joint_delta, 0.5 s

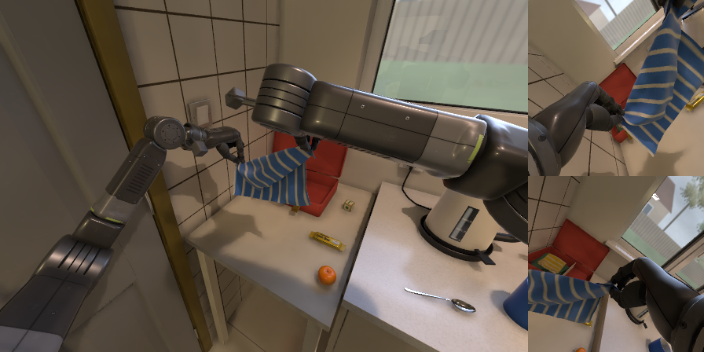R joints 110 4 -81 86 45 -105 89, 545 35 1240, 41 -9 -91, 86 -29 41, 0, tips 17 44 122, 24 56 125, 5 52 123, -10 43 56, -22 42 51. L joints 61 39 -25 88 69 -65 -10, 621 228 1149, 39 -27 -88, -72 50 -47, 0, tips 13 -40 125, 23 -47 125, 4 -48 126, -10 -43 56, -22 -42 51. Torso joints 323. Base. Head 14 30. Camera 91 24 1437, 83 21 -52, 24 -97 0

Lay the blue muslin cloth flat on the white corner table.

R529481473470522499492500t500509496i499494498m500497498r500500500l501499501 L488500498508483509516500t504481493i498509497m501510494r500500500l501501501 B500500500
